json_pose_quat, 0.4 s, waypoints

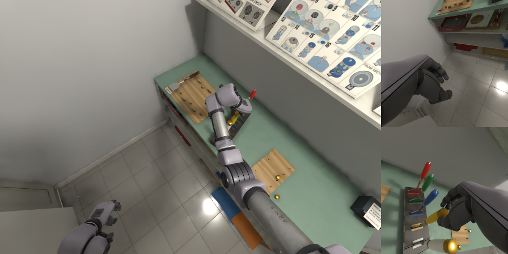R 602 -297 326, 0 1 -100, 12 -99 -1, 27, tips 13 27 124, 22 68 125, 5 69 125, -12 42 57, -28 40 51. L 195 337 214, -21 0 -98, -98 4 21, 26, tips 15 -26 124, 22 -68 126, 5 -68 126, -11 -40 66, -27 -38 59. Base. Camera 221 -7 993, 44 -5 -90, -11 -99 0
{"right": {"position": [0.602, -0.297, 0.326], "rotation": [0.003, -0.998, -0.061, 0.002], "gripper": 0.027, "thumb": [0.013, 0.027, 0.124], "index": [0.022, 0.068, 0.125], "middle": [0.005, 0.069, 0.125], "ring": [-0.012, 0.042, 0.057], "little": [-0.028, 0.040, 0.051]}, "left": {"position": [0.195, 0.337, 0.214], "rotation": [0.078, 0.690, -0.716, -0.072], "gripper": 0.026, "thumb": [0.015, -0.026, 0.124], "index": [0.022, -0.068, 0.126], "middle": [0.005, -0.068, 0.126], "ring": [-0.011, -0.040, 0.066], "little": [-0.027, -0.038, 0.059]}, "base": [0.000, 0.000, 0.000]}

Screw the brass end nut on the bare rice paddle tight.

{"right": {"position": [0.601, -0.297, 0.325], "rotation": [0.002, -0.870, -0.493, 0.003], "gripper": 0.032, "thumb": [0.015, 0.024, 0.124], "index": [0.023, 0.069, 0.125], "middle": [0.005, 0.070, 0.125], "ring": [-0.011, 0.040, 0.066], "little": [-0.027, 0.038, 0.059]}, "left": {"gripper": 0.027, "index": [0.023, -0.068, 0.126], "ring": [-0.012, -0.040, 0.065]}}
